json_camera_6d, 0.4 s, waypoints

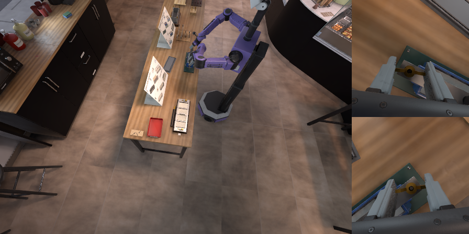R 195 -848 1755, -42 10 90, 59 -73 35, 49. L 158 -613 1646, -51 43 75, -17 -90 40, 49. Base. Camera 1367, 4 -42 -91
{"right": {"position": [0.195, -0.848, 1.755], "rotation": [-0.691, -0.680, -0.244, 0.590, -0.726, 0.354], "gripper": 0.049}, "left": {"position": [0.158, -0.613, 1.646], "rotation": [-0.842, -0.073, -0.535, -0.175, -0.901, 0.397], "gripper": 0.049}, "base": [0.000, 0.000, 0.000]}

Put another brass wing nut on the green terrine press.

{"right": {"position": [0.195, -0.848, 1.756], "rotation": [-0.455, -0.879, -0.143, 0.841, -0.477, 0.256], "gripper": 0.039}, "left": {"position": [0.159, -0.613, 1.647], "rotation": [-0.842, -0.362, -0.400, 0.192, -0.894, 0.405], "gripper": 0.039}, "base": [0.000, 0.000, 0.000]}
